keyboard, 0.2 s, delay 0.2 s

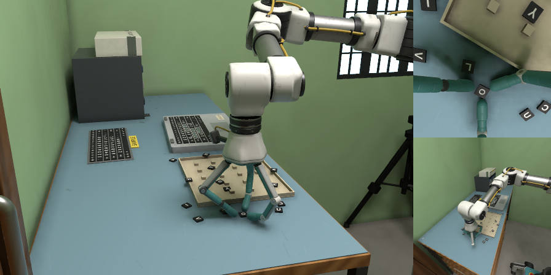R 72 434 715, 0 100 0, 97 0 23, 24, tips 0 -18 167, 16 9 167, -16 9 168. Base. Camera 415, 0 33 95, 100 0 0

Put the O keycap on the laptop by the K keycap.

> x11 thumb 0 3 0 index -2 -1 0 middle 2 -2 0
